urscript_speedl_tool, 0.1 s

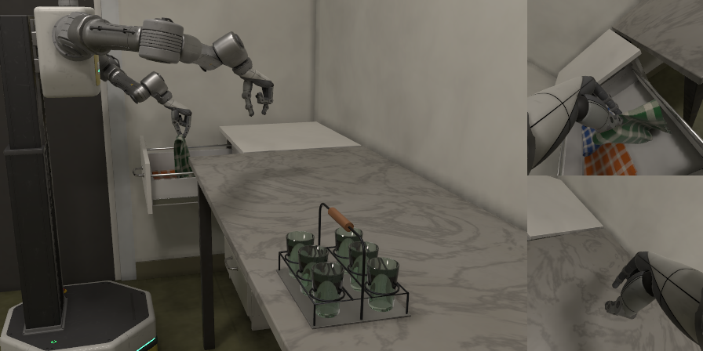R -20 296 1871, 0 100 0, 85 0 53, 17, tips 15 27 134, 16 74 136, 7 47 80, -11 43 71. L -337 466 2354, -3 100 -1, -97 -3 -25, 0, tips 18 -46 134, 21 -61 136, 7 -48 68, -11 -47 60. Base. Camera 1319, 0 26 96, 100 0 0

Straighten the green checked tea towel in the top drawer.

speedl(in_tool([0.000, 0.000, 0.000, 0.00, 0.00, 0.00]), a=5) # right
rq_move(212) # right
set_thumb([0.000, 0.000, 0.000]) # right
set_index([0.000, 0.000, 0.000]) # right
set_middle([0.000, 0.000, 0.000]) # right
set_ring([0.000, 0.000, 0.000]) # right
speedl(in_tool([-0.002, 0.103, 0.015, -0.07, -0.02, 0.04]), a=5) # left
rq_move(255) # left
set_thumb([0.000, 0.000, 0.000]) # left
set_index([0.000, 0.000, 0.000]) # left
set_middle([0.000, 0.000, 0.000]) # left
set_ring([0.000, 0.000, 0.000]) # left
set_base([0.000, 0.000, 0.00])
